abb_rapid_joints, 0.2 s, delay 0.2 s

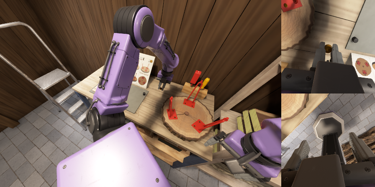R joints 139 27 66 119 104 87 -129, 356 -43 277, 0 0 -100, 0 -100 0, 94. L joints 149 16 -12 99 4 -62 -140, 475 397 173, -10 1 -99, -55 84 7, 16. Torso joints 791. Base. Head 58 49. Camera 92 67 664, 35 56 -75, 85 -53 0
T_ROB_R: MoveAbsJ [139.3,27.2,65.5,119.0,104.2,87.2,-129.3], vmax, fine, tool0;
T_ROB_R: g_MoveTo 94.0;
T_ROB_L: MoveAbsJ [148.6,16.4,-12.0,99.0,4.1,-61.7,-140.4], vmax, fine, tool0;
T_ROB_L: g_MoveTo 16.5;
Set_torso [791.3];
Set_base [0.0,0.0,0.0];
Set_head [58.1,48.9];

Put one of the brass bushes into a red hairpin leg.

T_ROB_R: MoveAbsJ [139.2,27.0,65.5,118.8,104.2,87.2,-129.3], vmax, fine, tool0;
T_ROB_L: MoveAbsJ [142.7,12.4,4.3,99.2,-0.7,-61.6,-151.9], vmax, fine, tool0;
T_ROB_L: g_MoveTo 0.1;
